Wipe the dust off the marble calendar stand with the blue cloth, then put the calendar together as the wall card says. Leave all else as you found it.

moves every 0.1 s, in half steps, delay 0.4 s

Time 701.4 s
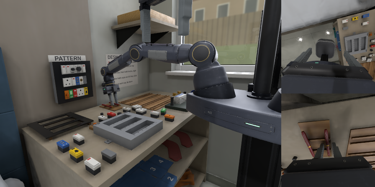C512 R456571509519597483565501576021e501485473 L514485341500600500446500584110e592418330

R502446504504504496500
R515418513508512492500
R535406520513522483500
R561410522519532479500
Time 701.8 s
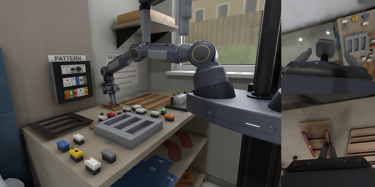C512 R456570509519597483565500576008e501485473 L514485341500600500446500584110e592418330

R587430521523536475500
R609446522528542472500
R615460519532544472500
R621470517538546470500
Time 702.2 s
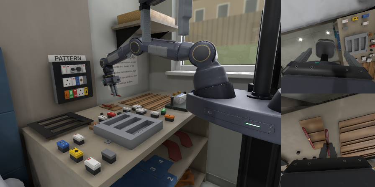C512 R460554513526596487573489568008e502476472 L514485341500600500446500584110e592418330

R621478517542548469500
R623484517548550469500e491478456
R621488515552548471500e485490455
R623490513556546473500e481500455
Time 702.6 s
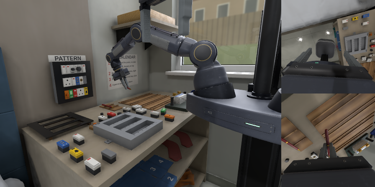C512 R481544517541591497585463538008e505459466 L514485341500600500446500584110e592418330

R625492515561546474500
R625492515565544476500
R621492515565538476500
R619492513565534478500
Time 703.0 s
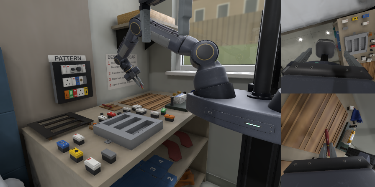C512 R506541520560579509580440491008e504453458 L514485341500600500446500584110e592418330

R619492513563530482500
R621492513563526484500
R621492513561522486500
R615492511555518489500
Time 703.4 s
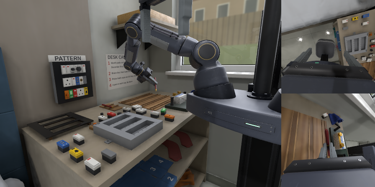C512 R532539523577561520560444442008e499457449 L514485341500600500446500584110e592418330

R617494511552514491500
R611494512544510491500
R603494510536508494500
R580496505524506497500
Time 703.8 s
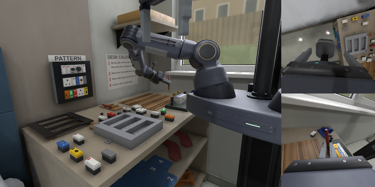C512 R556538526587542528542472414008e493470445 L514485341500600500446500584110e592418330

R554498503514502497500
R528500500
hold
hold
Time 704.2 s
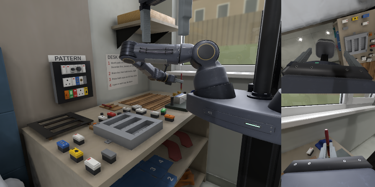C512 R578537528591528531534497406008e490487447 L514485341500600500446500584110e592418330

hold
hold
R502500502
hold
R502500500
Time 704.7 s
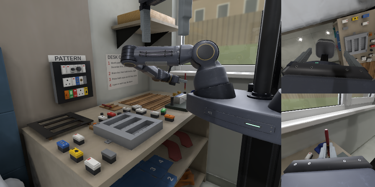C512 R583537529591526532533500406008e491491449 L514485341500600500446500584110e592418330

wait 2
R502500500
R502508498
R500522496
R500536496
R500546498
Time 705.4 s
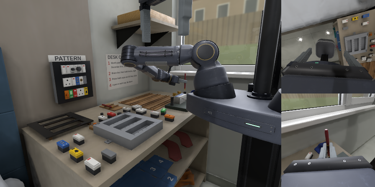C512 R583537529591526532533500406008e491491450 L514485341500600500446500584110e592418330

R502544500
R502534500
R502520500
R502508500
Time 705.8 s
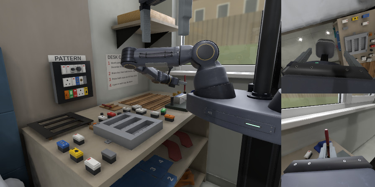C512 R582541528591526532533500406008e491494449 L514485341500600500446500584110e592418330

hold
hold
hold
hold
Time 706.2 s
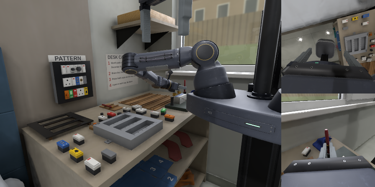C512 R582549529591526532533500406008e491500450 L514485341500600500446500584110e592418330

hold
hold
R502498500500500502528
hold
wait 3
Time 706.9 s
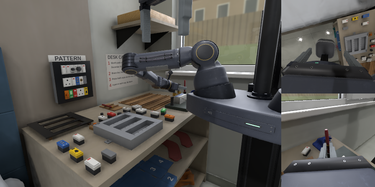C512 R582549529591526532533500406008e491500450 L514485341500600500446500584110e592418330

hold
hold
hold
R492492494
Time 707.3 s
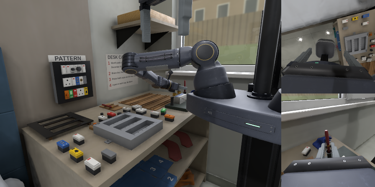C512 R582549529591526532533500406027e491500450 L514485341500600500446500584110e592418330

R471484488498500500500
R443482483490498503500
R415486481478496505500
R395494482464492508492
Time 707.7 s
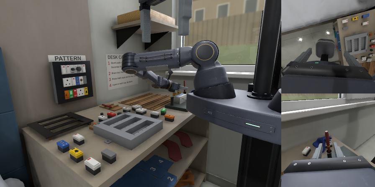C512 R582549529591526532533500406036e491500450 L514485341500600500446500584110e592418330

R389502480457490511500
R387504481449486513500
R389506480445482513500
R387506481439478518500
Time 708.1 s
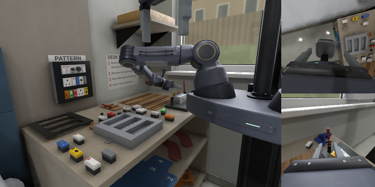C512 R568546525589532531536491407036e490491444 L514485341500600500446500584110e592418330

R387508479435474520500
R385506479433468524500
R383506479433462526500
R385506479436458528500
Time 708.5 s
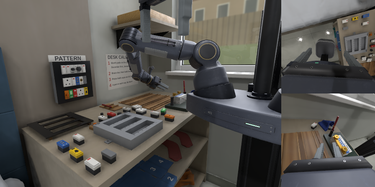C512 R544547521583550526548462421028e492473443 L514485341500600500446500584110e592418330

R385506479438456530500
R380506477440452534500
R382506477444450535500
R382504477448448537500
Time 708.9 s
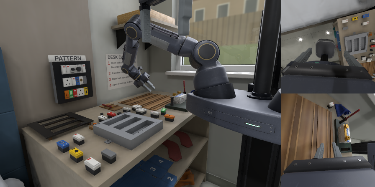C512 R519549517567572515571442459028e499458449 L514485341500600500446500584110e592418330

R383504479454448539500
R380504477458448541500
R382508477464450540500
R382514475470454538500
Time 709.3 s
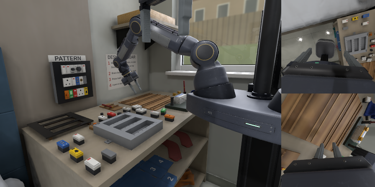C512 R494550512546589500588454511028e505453458 L514485341500600500446500584110e592418330

R386522473474458536500
R396534472480462533500
R412548471484470529500
R438556474489478521500
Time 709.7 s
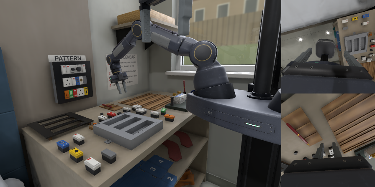C512 R469551507522596486584488552028e506457466 L514485341500600500446500584110e592418330

R471550480495486514500
R491534488498492508500
R502514494
hold
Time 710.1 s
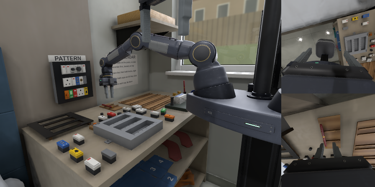C512 R448558501506597476568513572028e503471471 L514485341500600500446500584110e592418330

hold
R502498500
hold
hold
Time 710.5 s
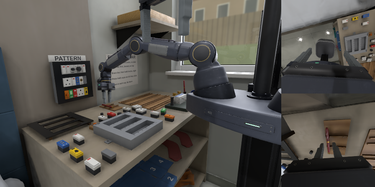C512 R445564499503597475564517575028e502476472 L514485341500600500446500584110e592418330

R504510496498502500500
R504524494
R504530492
R504522494500500500478
R504512494
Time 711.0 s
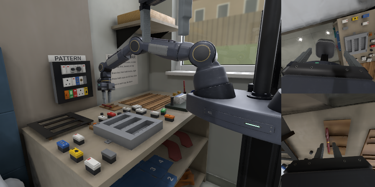C512 R445564499503597475564517575028e502476472 L514485341500600500446500584110e592418330

hold
hold
R504498500
hold
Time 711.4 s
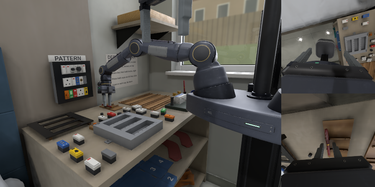C512 R445570498503597474564518574028e501480472 L514485341500600500446500584110e592418330

hold
hold
hold
hold
R502492500
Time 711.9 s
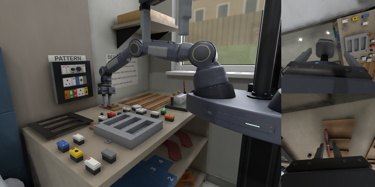C512 R446571498503597474565518574028e501480472 L514485341500600500446500584110e592418330

R502472502502502498500
R506448506502506496497
R523424511507518486500
R545410515512530473500
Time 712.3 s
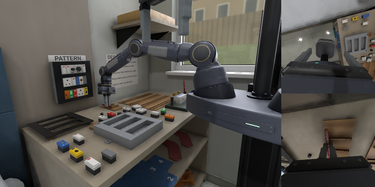C512 R446571498503597474565518574009e501480472 L514485341500600500446500584110e592418330

R571414512518540463500
R594430504523548457500
R610448498531554452500
R612460495535556454500
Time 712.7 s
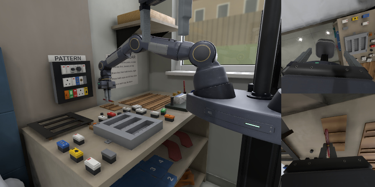C512 R448559500508597477572510569009e502474471 L514485341500600500446500584110e592418330

R612472493541556454500
R610478492545556455500
R603482488550552457500
R601484488554550459500
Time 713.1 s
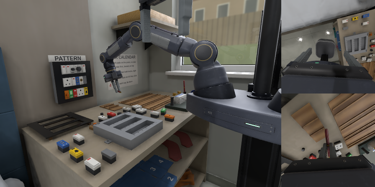C512 R467546500531594488589475539008e504459463 L514485341500600500446500584110e592418330

R601488488558546461500
R599490488560542462500
R601490486564540464500
R603490486568538466500
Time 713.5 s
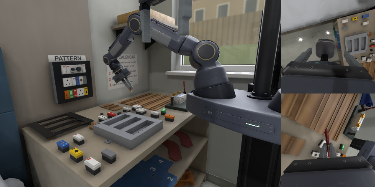C512 R489542499557582500582443489008e503452453 L514485341500600500446500584110e592418330

R607490486570534470500
R611490483572530470500e470554426
R613488483572524472500
R611490483567518476500
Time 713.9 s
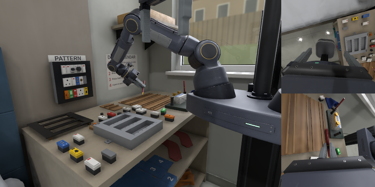C512 R509540496578562512556441441008e499453441 L514485341500600500446500584110e592418330

R609492482557512481500
R599492482547508485500
R577494487531504490500
R550496491518502495500
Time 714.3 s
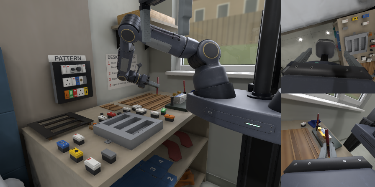C512 R532538493591536520531472409008e493463426 L514485341500600500446500584110e592418330

R526498494508500498500
R510500497
hold
hold
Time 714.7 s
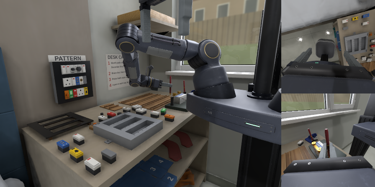C512 R550537490595521523524498403008e491475417 L514485341500600500446500584110e592418330

hold
hold
hold
R504500500
hold
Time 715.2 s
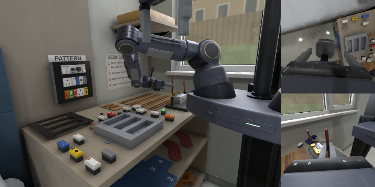C512 R552537490595519524525500403008e491476415 L514485341500600500446500584110e592418330

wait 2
R500514500
R500532500
R500544500
R502548500
R502540500
R502526500
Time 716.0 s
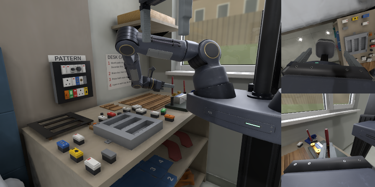C512 R552539490595519524525500403008e490477416 L514485341500600500446500584110e592418330

R502512500
R504504500
hold
hold
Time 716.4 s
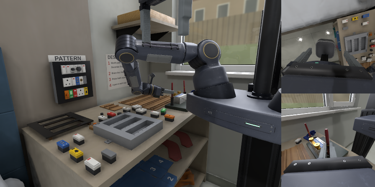C512 R552548490595519524525500403008e489485417 L514485341500600500446500584110e592418330

R502498498500500500527
hold
R502498500
hold
hold
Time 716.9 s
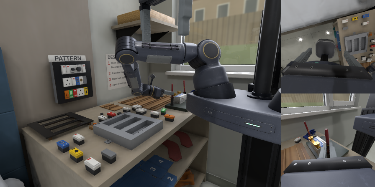C512 R552549490595519524525500403008e489486418 L514485341500600500446500584110e592418330

hold
R500496498
R486482495
R467466490
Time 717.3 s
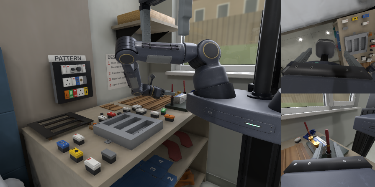C512 R552549490595519524525500403035e489486418 L514485341500600500446500584110e592418330

R445446485
R431434482
R429430482
R431434482
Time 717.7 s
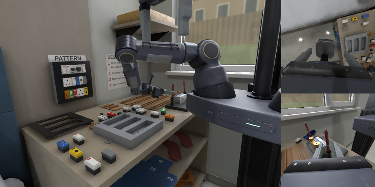C512 R550547490595519524525500403035e489485417 L514485341500600500446500584110e592418330

R449450487e510468493
R465466492
R486482495
hold
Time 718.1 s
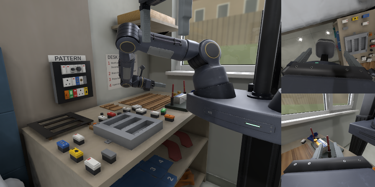C512 R535534486595520524525500403035e492475412 L514485341500600500446500584110e592418330

hold
hold
hold
hold
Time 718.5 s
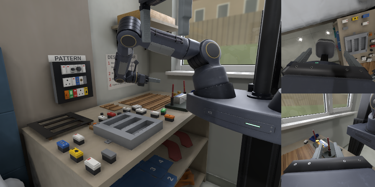C512 R529528484595519524525500403035e493470411 L514485341500600500446500584110e592418330

hold
hold
hold
hold
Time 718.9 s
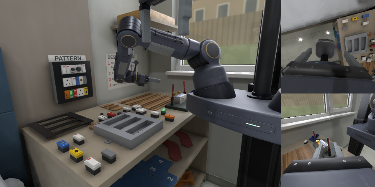C512 R529528484595519524525500403035e493470411 L514485341500600500446500584110e592418330

hold
hold
hold
hold
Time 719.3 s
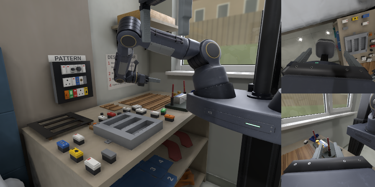C512 R529528484595519524525500403035e493470411 L514485341500600500446500584110e592418330

done
